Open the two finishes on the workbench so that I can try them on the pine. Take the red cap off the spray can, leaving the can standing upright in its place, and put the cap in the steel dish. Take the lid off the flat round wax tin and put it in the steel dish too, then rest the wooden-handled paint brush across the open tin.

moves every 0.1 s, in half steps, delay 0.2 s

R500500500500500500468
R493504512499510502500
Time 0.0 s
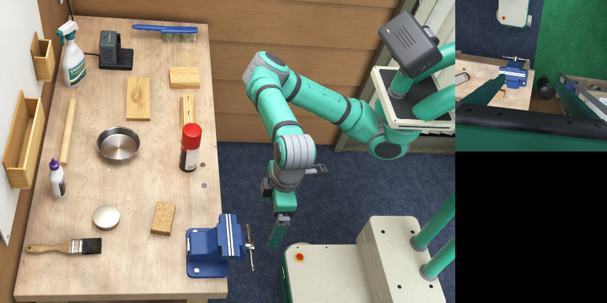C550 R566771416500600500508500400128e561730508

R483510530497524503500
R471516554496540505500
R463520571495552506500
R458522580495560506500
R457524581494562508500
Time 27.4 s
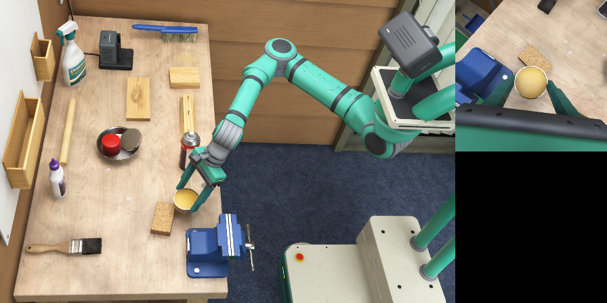C550 R511838473466592478447500585081e581770574

R394498496
R395502492502498501500
R396504488
R398506479499498502500
R399510475
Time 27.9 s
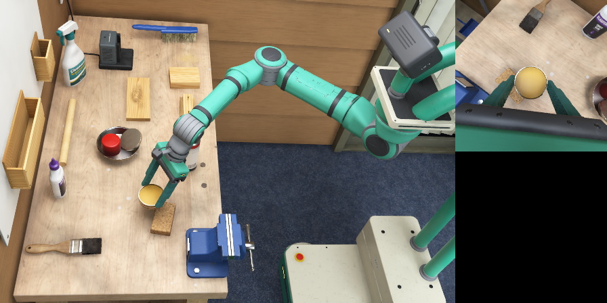C550 R483838472467592478445500584081e570771560

R402516469500498503500
R408520461
R425532459
R445544466500500503500
R468550479
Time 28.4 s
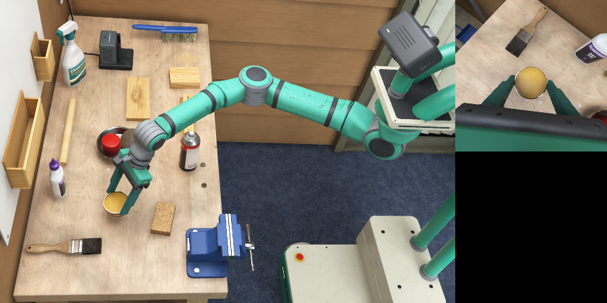C550 R458843464468592477444501583081e559775538

R488550490
R498542496
R498528499502500501519
R500514500
R500506500500500500500
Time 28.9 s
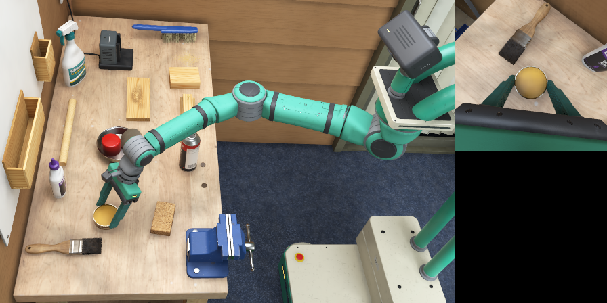C550 R454855461466591477443500582100e558781532

hold
hold
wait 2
R501500498500500500497
R501500498500500500497
R500500500
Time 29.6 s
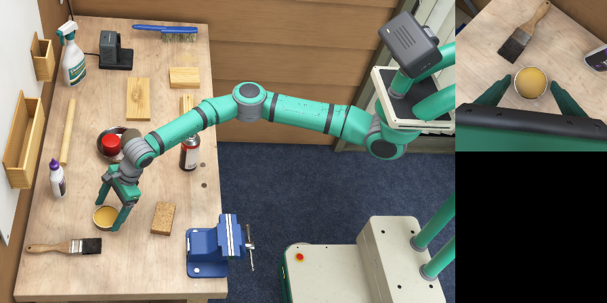C550 R454855461466591477443500582097e558782532

hold
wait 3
R498478499
R497456495500502500500
R482444475500514503500
R465450454499526504471
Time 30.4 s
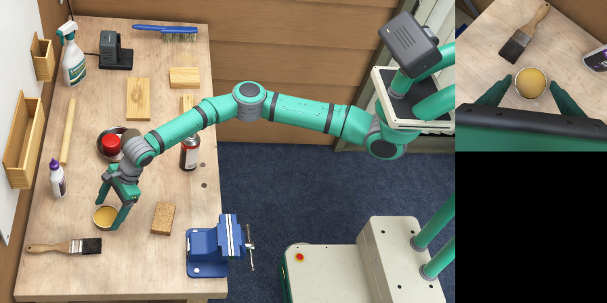C550 R454851460466591477444500583097e557779531

R451468434498534509500
R443490428498540512500
R444502423497542513500
R446504430494538513500
R457504445496530512500
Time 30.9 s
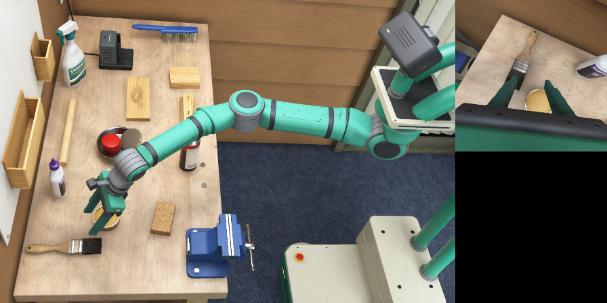C550 R440844442453588489476499597068e553775508

R469504462498522509500
R482500480
hold
R499500502500500503500
hold
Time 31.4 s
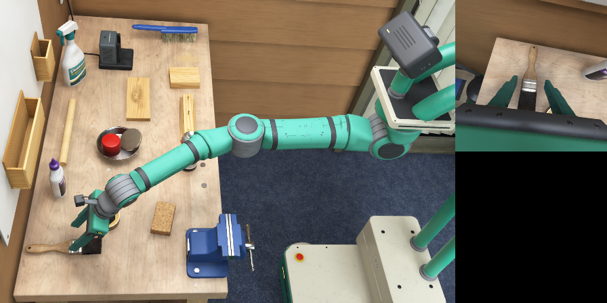C550 R435845435448585494488500599068e553776491

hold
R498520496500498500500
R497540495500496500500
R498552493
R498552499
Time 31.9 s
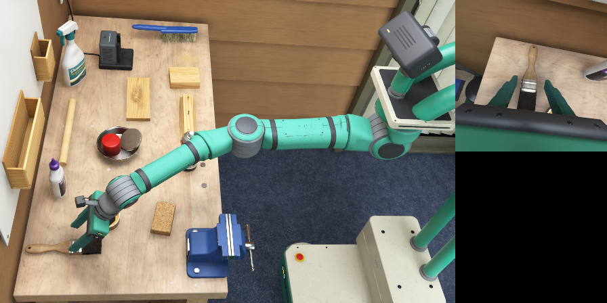C550 R434849434448585493487500599068e553779490

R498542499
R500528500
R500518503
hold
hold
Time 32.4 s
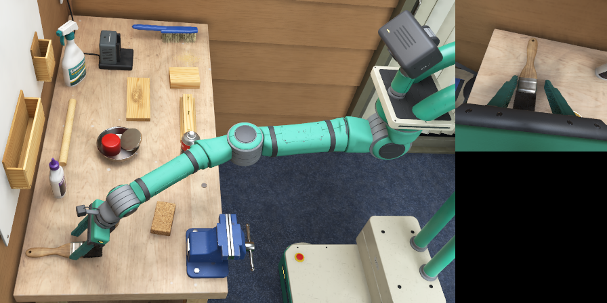C550 R434859434448585493486500599068e554784488

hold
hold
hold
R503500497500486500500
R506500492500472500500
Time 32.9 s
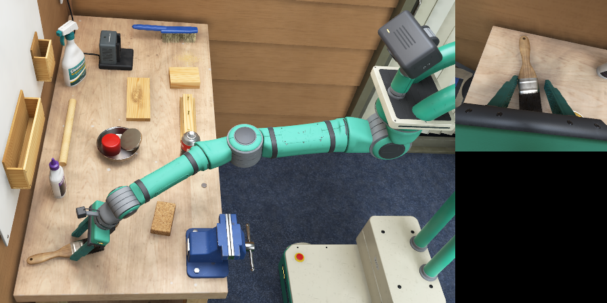C550 R434858434447585493486500599068e554784488

R508500494500470500500
R508500494500474500500
hold
R501500498500494500500
hold
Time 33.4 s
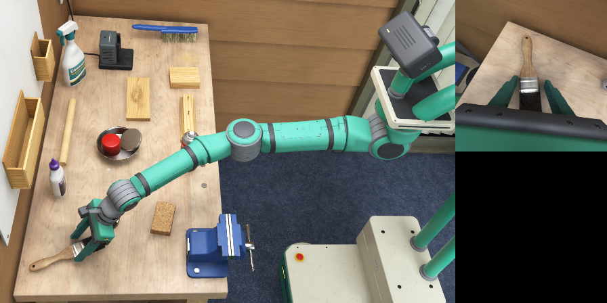C550 R436858433450585482466500594068e554785495

hold
R500500500500502500460
R500500500500502500460
R500500500500500500460
hold
hold
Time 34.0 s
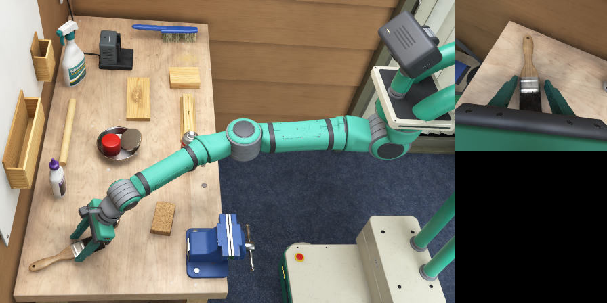C550 R436858432450585482465499594068e554785495

R500500500500500500460
R500496500500500500490
R500478500498500499490
R502452501498500499490
R506424508500500500500
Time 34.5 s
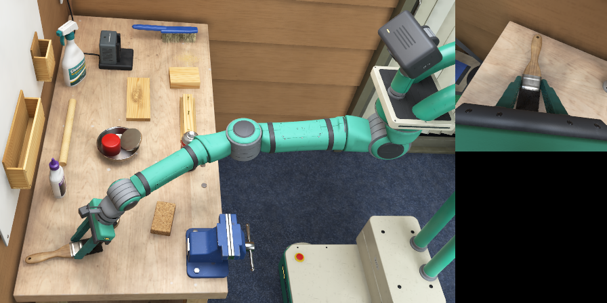C550 R436857432450585482465500594050e554784495

R515412517
R534430543
R554460567
R564482583
R566496580
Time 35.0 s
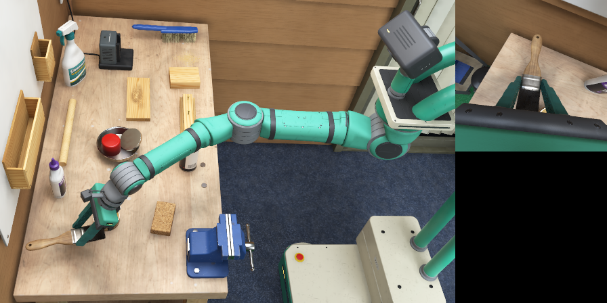C550 R441840439450585482466499594050e554774515

R565510579e530506612
R559522574
R546526558
R531522538
R516514518
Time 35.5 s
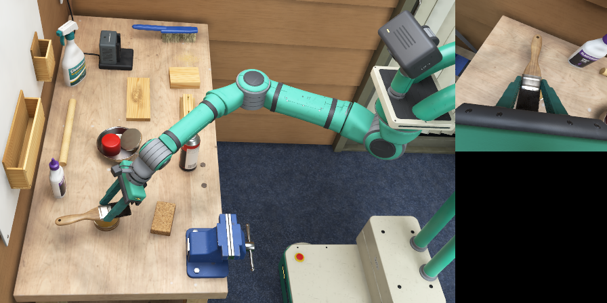C550 R457841459450584482465500594050e561774543

hold
hold
hold
R506520502
R510538503
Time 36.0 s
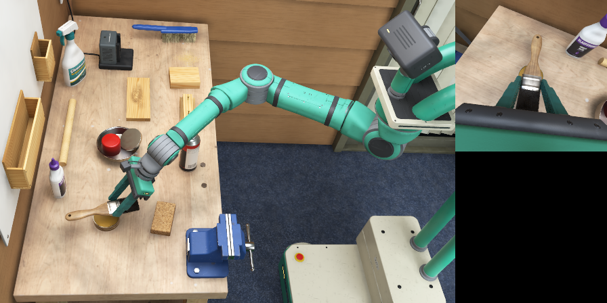C550 R460844463451585482465500594050e562775545

R507540501
R503528500
R500516500
R499506502500500500512
R500500500
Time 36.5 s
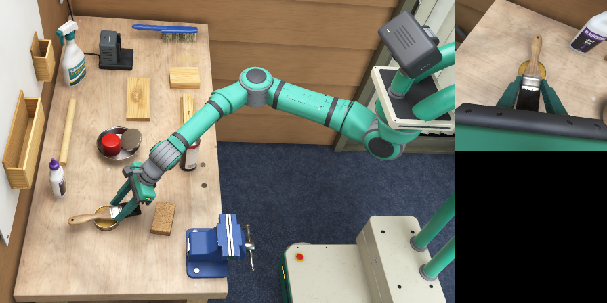C550 R461852463450585481465500594050e563779546

hold
hold
hold
R500476500
R500448500
R500422500
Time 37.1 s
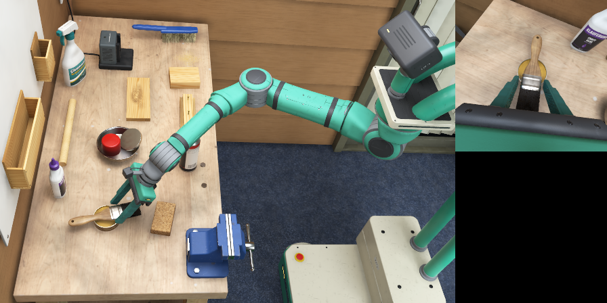C550 R461850463451585481465500594062e563779546

R500406500500500500528
R500398500
R500404500
R500424500
R500448500
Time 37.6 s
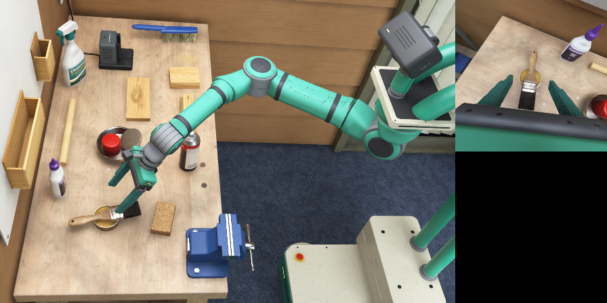C550 R462824463450585481465500594090e563765547

R500474500
hold
hold
hold
hold
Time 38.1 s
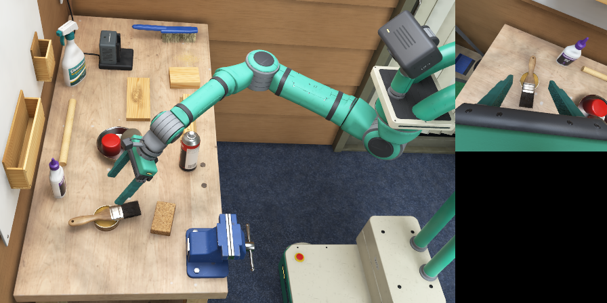C550 R462819463450585482465500594090e563762547

hold
hold
hold
hold
hold
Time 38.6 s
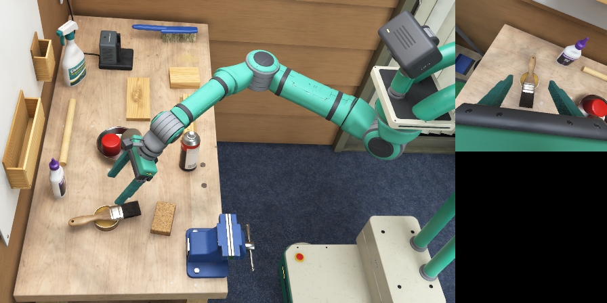C550 R462819463450585482465500594090e563762547

hold
hold
hold
hold
hold
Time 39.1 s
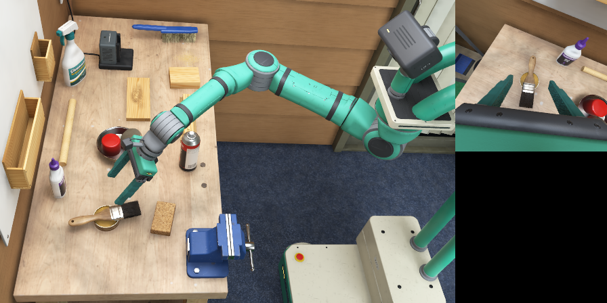C550 R462819463450585482465500594090e563762547

done
